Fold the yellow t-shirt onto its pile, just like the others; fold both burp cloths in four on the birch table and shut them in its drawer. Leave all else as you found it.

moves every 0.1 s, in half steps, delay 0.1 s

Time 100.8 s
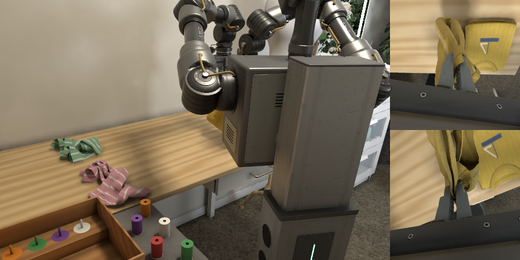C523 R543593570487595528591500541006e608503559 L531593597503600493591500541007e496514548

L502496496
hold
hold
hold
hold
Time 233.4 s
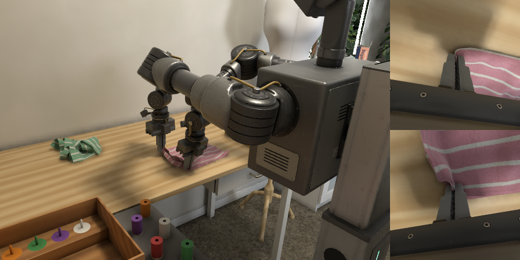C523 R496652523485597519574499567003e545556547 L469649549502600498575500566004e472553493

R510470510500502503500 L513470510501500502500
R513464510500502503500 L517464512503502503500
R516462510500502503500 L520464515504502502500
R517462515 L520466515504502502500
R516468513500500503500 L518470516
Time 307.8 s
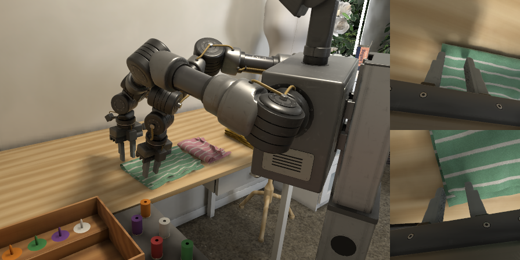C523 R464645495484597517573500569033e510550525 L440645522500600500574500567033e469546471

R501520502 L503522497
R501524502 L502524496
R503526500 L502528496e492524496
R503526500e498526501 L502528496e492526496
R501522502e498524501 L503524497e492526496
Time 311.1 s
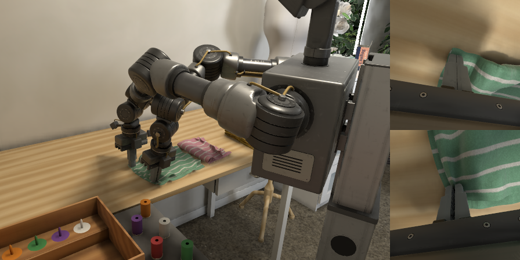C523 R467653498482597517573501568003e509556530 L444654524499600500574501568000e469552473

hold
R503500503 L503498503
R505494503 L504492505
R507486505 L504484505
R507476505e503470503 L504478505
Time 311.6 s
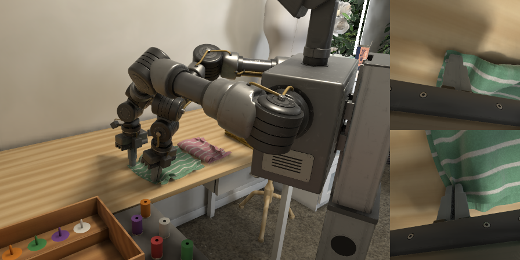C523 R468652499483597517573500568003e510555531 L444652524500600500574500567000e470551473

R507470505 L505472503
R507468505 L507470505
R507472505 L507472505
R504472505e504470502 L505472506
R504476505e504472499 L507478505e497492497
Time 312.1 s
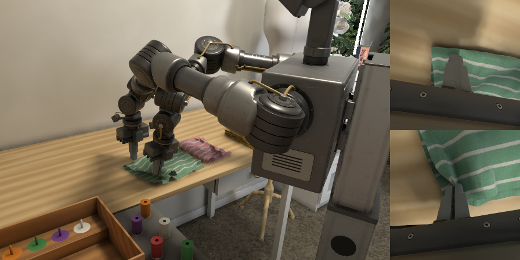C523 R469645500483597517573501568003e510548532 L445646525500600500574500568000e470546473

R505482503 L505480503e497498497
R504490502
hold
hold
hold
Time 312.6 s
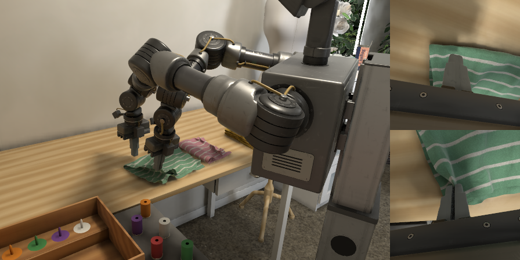C523 R470642501483597518573500568003e511545533 L446643526500600500574500568000e470545472

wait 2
Le505490503
hold
L500498500499500498507e509486505
L500500497
L499500496497500497512
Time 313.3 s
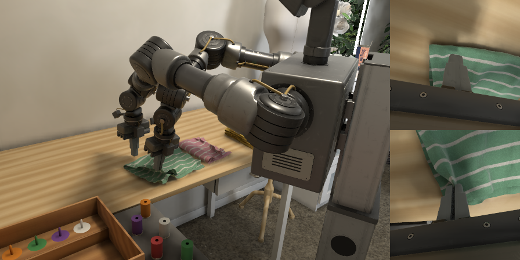C523 R470643501483597518573500568003e511545533 L446643526500600500574500568000e471543473

L500502497499500498500
hold
hold
hold
R500504500504500502500 L500500500500500500503
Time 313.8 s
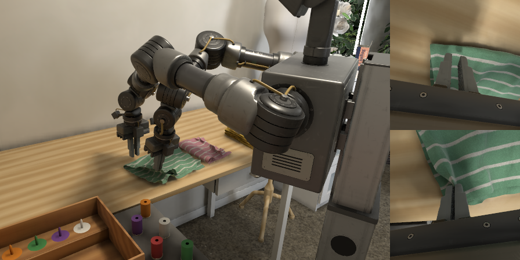C523 R470642501483597518573500568003e511545533 L446644525501600499574500568012e472544473

R499508498508500507500 L499500498500498500509
R499512498510500510500 L497502497
R499510498510500510500 L496502495501498502507e491512495
R500512500510500510500 L497504497501498502500
R498512501510500510500 L498508494501496502507
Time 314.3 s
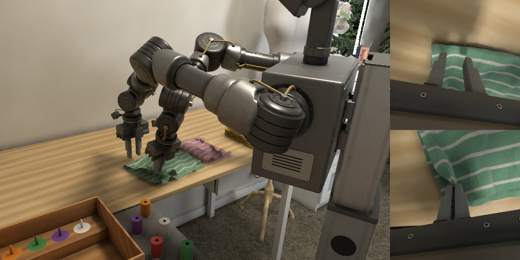C523 R469645501477594524573500569003e510547528 L445644525501600499573500569028e470545472

R500512500510500510500e496518483 L499510493
R499510498510500510500e496528485 L501512492500496500506e488514492
R499512498510500510500e495542494 L501512492e487518490
R499512498510500510500e493554498 L501514492500498500503e488514489
R498512501510500510500e496552498 L501512492501498502500e490512490
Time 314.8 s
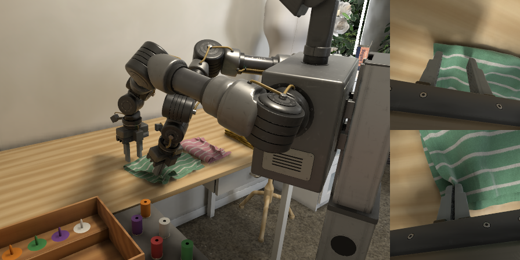C523 R469648501469590532573500569003e509554526 L445647523500600500571500570044e468548470

R500510503510500510500e499546498 L502510493e491512492
Re499530498 L502506496500498500500
hold
hold
R501502502
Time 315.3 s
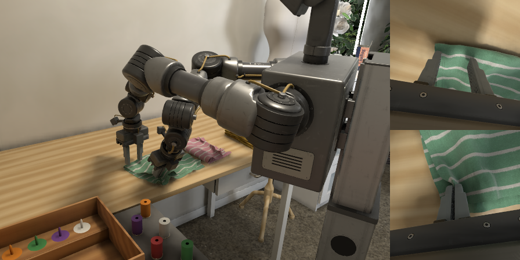C523 R469649501466587536573500569003e509561525 L446648522500600500570500571044e466549469

hold
R500500500
hold
L502502499
L502508499
L503516497e495520497
L503522497e496524498
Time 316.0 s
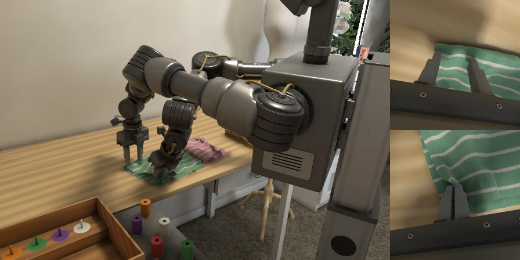C523 R469649501466587536573500569003e509561525 L446650522500600500570500571044e466551469

L502524496e495530497
L502520496e495522497
L502514499e496518498
hold
hold
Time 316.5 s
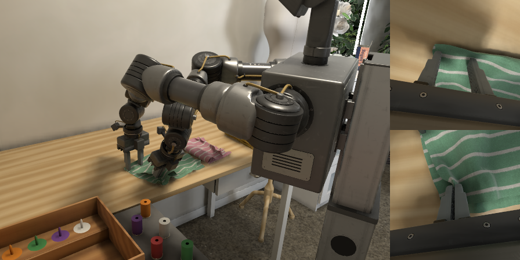C523 R469649501466587536573500569003e509561526 L446654521500600500570500571044e465555468

hold
L503504500500500500494
L505504503500500500490
L507504505
L507504505500500500490
L507504505500500500494
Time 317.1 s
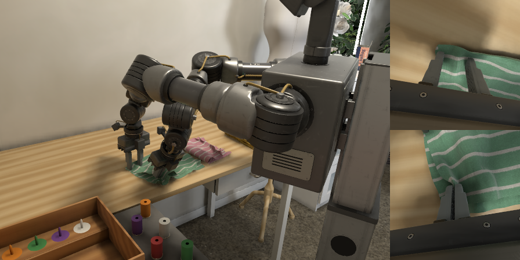C523 R469649501466587536573500569003e509561525 L447654522499600500570501571034e466555469

L507504505502502499490
L505504506
L505504506502500499494
L506504508
L508504507499500498495
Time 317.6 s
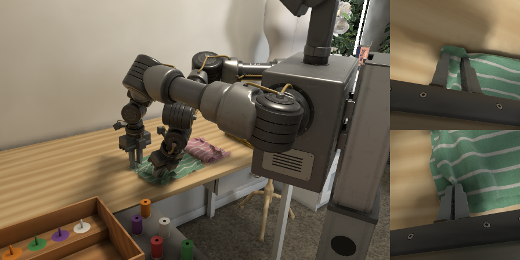C523 R469649501466587536573500569003e509561525 L448654523499600500570500571019e466555470

L508504507
L507506505500500500495
L507504505
L507504505502500499494
L508506507
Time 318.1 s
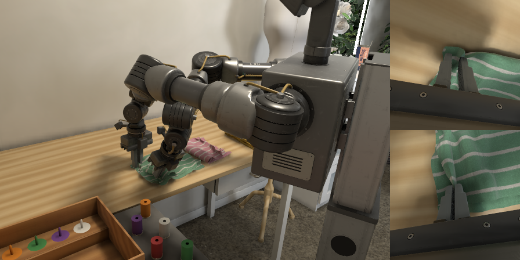C523 R469649501466587536573500569003e509561525 L449654524499600500570501571009e467556471

L508506507
L508506507
L507506505
hold
hold
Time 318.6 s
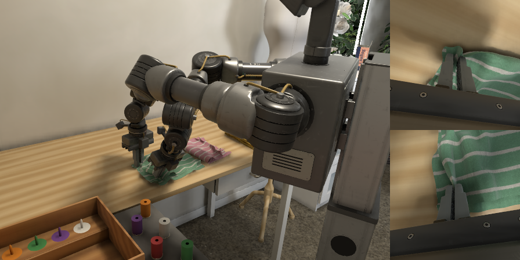C523 R469649501466587536573500569003e509561525 L450654525499600500570500572008e467556471

L503506503
hold
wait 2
R500496500 L503498503
R503492500499500498500e500488500 L501490504
R504486502497500497500e501478504 L498478504500502500500
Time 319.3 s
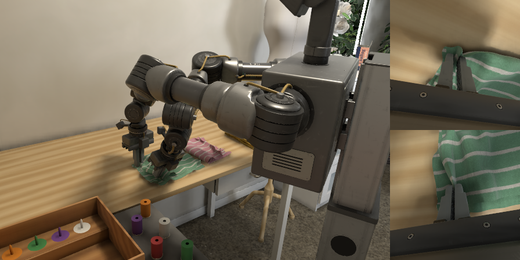C523 R469649501466587536573500569003e509560526 L450653525500600500570500571008e468555471

R505480503497500497500e502470509 L498470504
R508476504495500497500e502464509 L498462504
R508474504495500497500e504460515 L499462506
R509472505495500494500e505460516 L498460510
R509470505495500494500e505464516 L499460511500502500500
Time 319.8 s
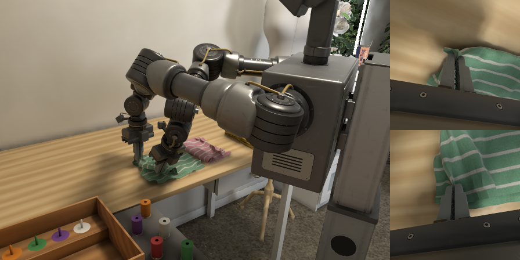C523 R471644502468589533573500569003e510552528 L449646526500600500571500571004e468550472

R509472505495500494500e506464513 L499462511
R509474505495500497500e506464511 L500466510
R508478504495500497500e506466508 L500472510
R508482504e506470508 L499478508
R506490501497500497500 L499486506
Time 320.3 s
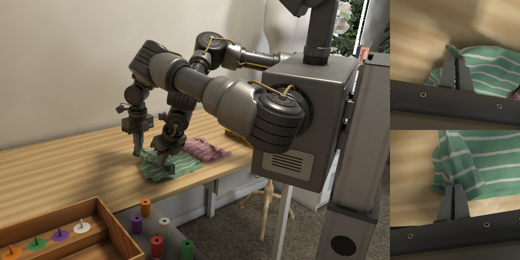C523 R472637504471591530573500569003e511544531 L450638528500600500571500570004e471546473

hold
hold
hold
hold
Le505494503
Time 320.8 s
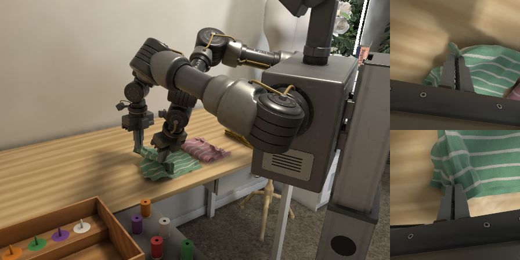C523 R473636504472591530573500569003e511543531 L450637529500600500571500570004e471545473

Le508482504
Le512474506
R500502497 L495500504
R493504498e499498493 L491504505500502500500
R487508500500500500500e500496490 L485508507
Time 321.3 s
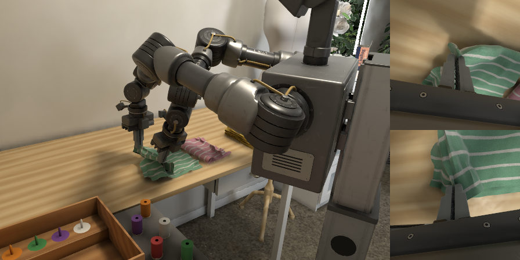C523 R472637504472591530573500569003e511543531 L449637529500600499571500570004e473542474

R480512501501500502500 L481514508
R478514502 L479518509503502500500
R477518500501500502500 L479522509
R478522502501500502500 L481526508501502502500
R480526501501500502500 L483530508e507524512
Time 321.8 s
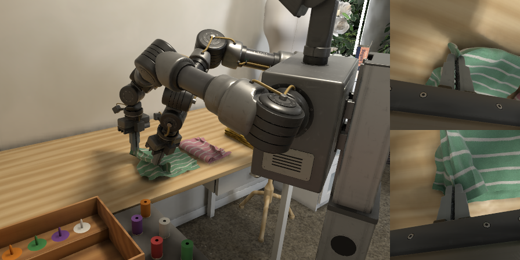C523 R467640505471590531573500569003e511545528 L445641531500600500572500569004e474548477

R483526504501500502500 L487530506501502502500e509520511
R485526504503500503500 L489530506501502502500e508516509
R490526503 L495528504e502522506
R493522501 L497524503500502500500e502520506
R496518501501500502500 L497518500e496514501
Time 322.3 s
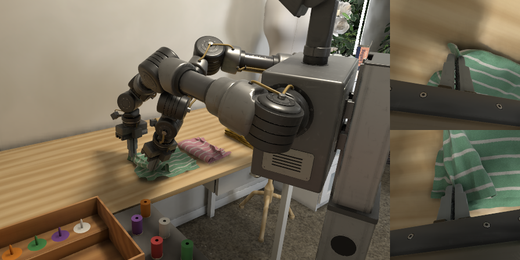C523 R464646506469589533573500568003e510550526 L443648532500600500573500568004e475553479

hold
hold
hold
R500506500
R498512501499500498500 L498502501
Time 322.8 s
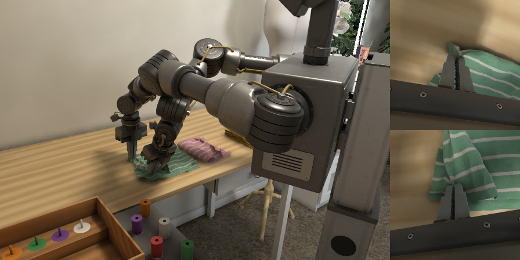C523 R463647506469589533573500568003e510551525 L443649531500600500574500568004e475554479

R497520500 Le501512502
R497520500 L497504500
R496520498 L497502500
R496516498497500500500e498524507
R499512496496500498500e498518507 L500500497e499508498
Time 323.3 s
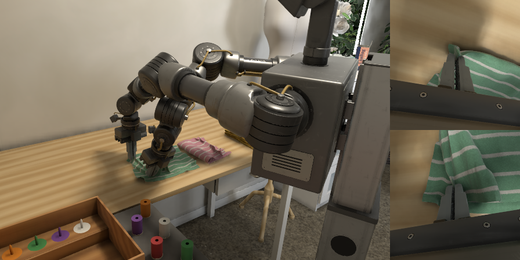C523 R462652505470590532573500569003e509555525 L442650531500600500574500568004e475555479

R503506495 L502500496e495510497
R506504488496500495500 L505502493
R506504482495500494500 L505502491500498500500
R508504478492500493500 L507500489
R510504477492500493500 L506500488e483496485
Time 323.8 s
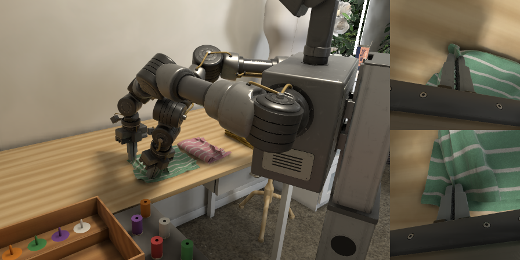C523 R463652503472591530573500568003e509556526 L443650530500600500573500568004e473556477

R511504478492500493500 L507500487500498500500e482498484
R510504477492500493500 L507502487e485500484
R510504477492498493500 L507500489500498500500e484500487
R508504478492498493500 L505500491501498502500e485502484
R508504481 L505498493e489504486
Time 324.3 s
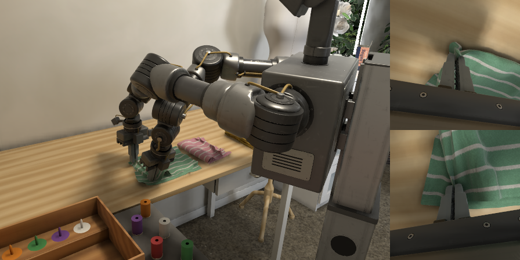C523 R465652499476594525573500569003e509556525 L445650527500600499572500569004e470556474

R507504484493500495500e500508503 L503500495500498500500
Re500508503 L502500499
hold
hold
hold
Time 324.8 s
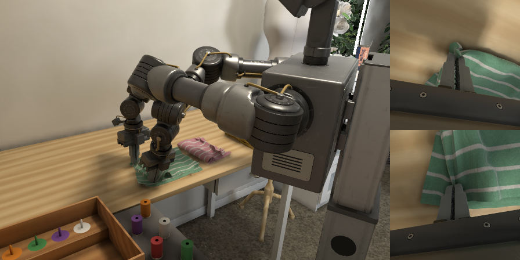C523 R465653498478595523573500568003e509557526 L446650525500600499572501570004e469556473

R502500493497500497510
R502498493496500495506
hold
Le500484500
R500498500 Le503478500
R499496498499502498500 Le505476503
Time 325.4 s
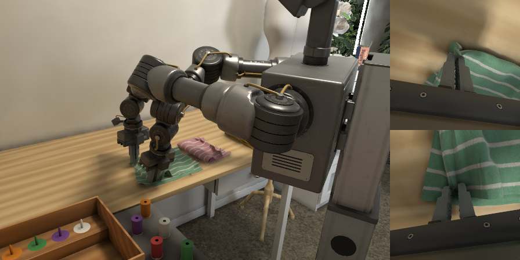C523 R466652497480595522573500568013e509557526 L446650526500600499572500570004e469556473

R496496498499502498510
R499496498499502498507 Le505476503
Le504484502
R500498500497500500514 Le505482503
R499498498
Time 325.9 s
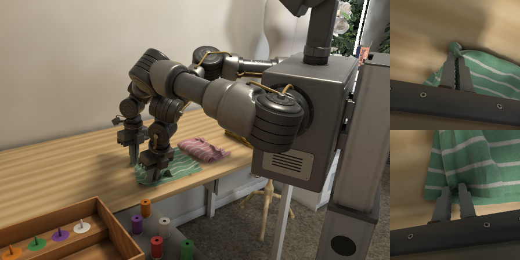C523 R465652497481596521574500568014e509557526 L446650526500600499572500570004e470551474

R497496500499502498516 Le504488502
R499498498499502498500
R499498498 L498500501
hold
Le505490503
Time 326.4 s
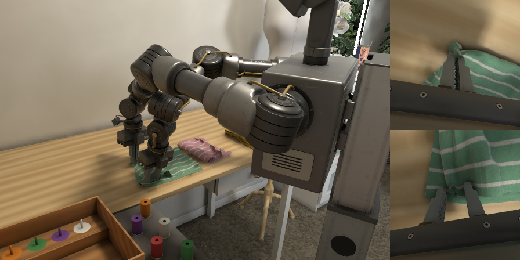C523 R465651496482596520574500567030e509556526 L445650526500600500572500570004e471550474

R500500500500500500507
R499500498499500498500
R497500497497500497507
R496500495497502497500
R496500495
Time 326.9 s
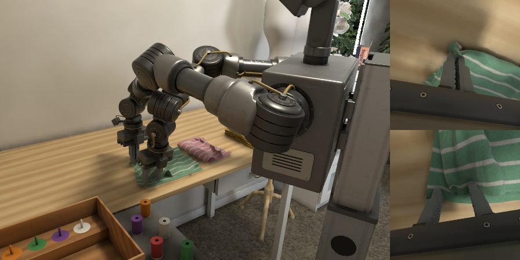C523 R464651496483597519574500567044e509557525 L445650526500600499572500570004e472549475

R499500496
hold
R500500500
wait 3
R501502502
R501506504
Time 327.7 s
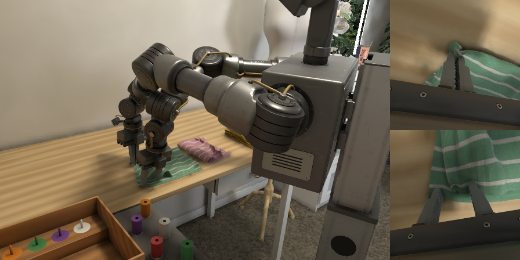C523 R464651495484597519575500566044e509557525 L445650526500600500572500570004e472549475

R501510507
R501510507501500502500
R501510507
R501508504
hold
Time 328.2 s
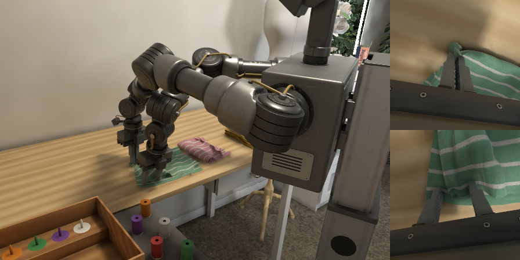C523 R464653497483597519575500566044e509558526 L445650526500600500572500570004e472549475

hold
hold
R503508503500500500494
R504508505500500500490
R505510506
R505508506498500501490
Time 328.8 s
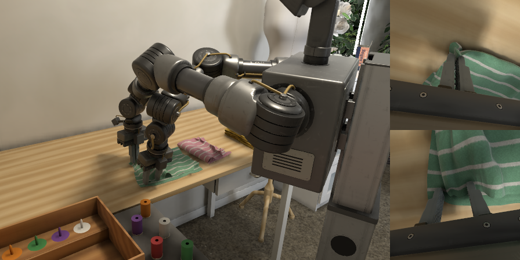C523 R465653497483597520575499566034e509558526 L446650526500600500572500570004e472549475

R504510505
R504510505498500501494
hold
R504510505500498500495
R507510505
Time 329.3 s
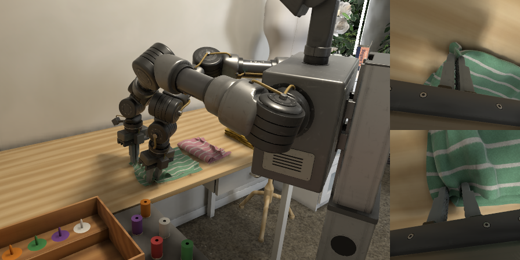C523 R466653499483597520575500566019e509558528 L446650526500600500572500570004e472549475

R505510503500500500495
R507510505
R505510503498500501496
R507510505
R507510505499500498494
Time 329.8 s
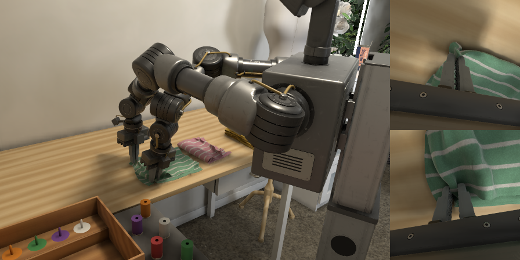C523 R467653499482596520575500567012e509558530 L445650526500600500572500570004e472549475

R508510507499500498494
R508510507499500498495
R508510507500500500495
R505510506502500499495
R505510506
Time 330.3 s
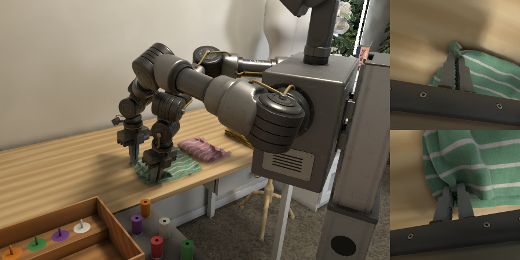C523 R468653500482596519575501566010e509557531 L445650526500600500572500570004e472549475

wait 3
R503508503
R503504503
R503502503
R504500502
R503496500
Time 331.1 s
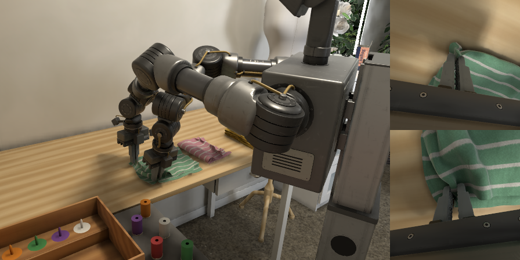C523 R469653501483596520575500566010e509557531 L445650526500600500572500570004e472549475

R503494500 L500498500
R503488500 L500492500
R503482500 L501486502
R504476502 L505478503500502500500
R505472503 L507472505500504500500
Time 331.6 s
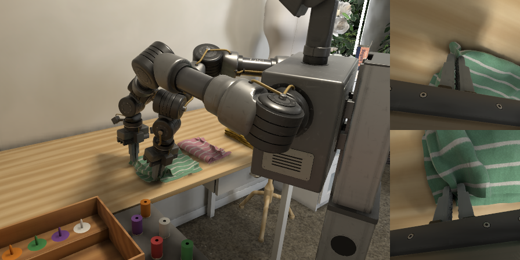C523 R469650501483596520575500566010e510555532 L446648526500600499572500570004e472547475

R508468504501500502500 L508468507e499482493
R511466507 L509466508500504500500e498488494
R513466507501502502500e505466509 L515468509500504500500e499492496
R513466510501502502500e508456507 L516468510500504500500e500494500
R519470511e508460507 L518472513500504500500e503498503
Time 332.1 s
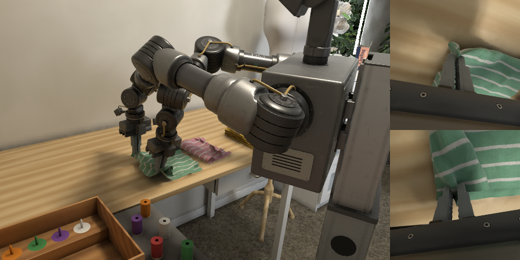C523 R472642502482596521575500566010e511548534 L448640528500600500574500567004e472544474

R518472513 L520474515e507496505
R518478513501500502500 L520480515500504500500e509496508
R517482512 L520484515e509496508
R516484510503502500500 L517486512500502500500e506502508
R512488508e505478503 L515490509500502500500
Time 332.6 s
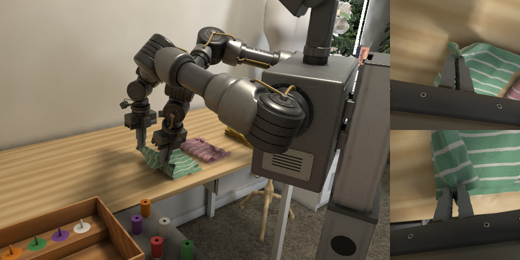C523 R476636505481596522576500565010e512542538 L453635532500600500576500565004e474543475

Re504482499 L509494505
R503498503
hold
hold
hold
R504500502497500503500 L507498505
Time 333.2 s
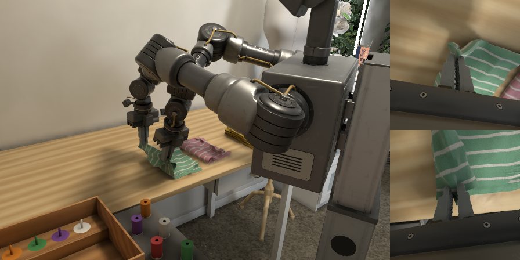C523 R477636506481596523576500565010e513539537 L454635532500600500576500565004e474543476

R509498505493500508500 L513496510498502501500
R514498512490500510500 L520496515497502503500e518510519
R517498515489500512500 L525496518497502505500e522514524
R519500518487500513500 L529498520497502505500e527512527
R520500515487500516500 L529498520495504507500e534504529
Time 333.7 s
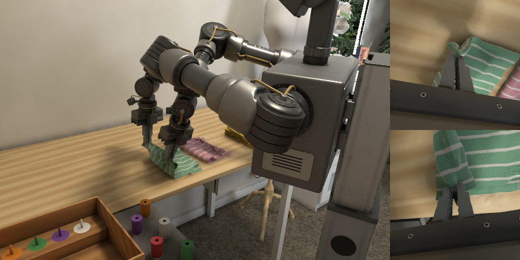C523 R480635509474595515576510565010e515539547 L458634536497600498577503564004e478545480

R521502514487500516500 L526502520e538502531
R521502514487500513500 L526502520497502505500e534504527
R518504513490500510500 L521504517497502505500
R513502510492500509500 L517504512
R508502504 L509504505
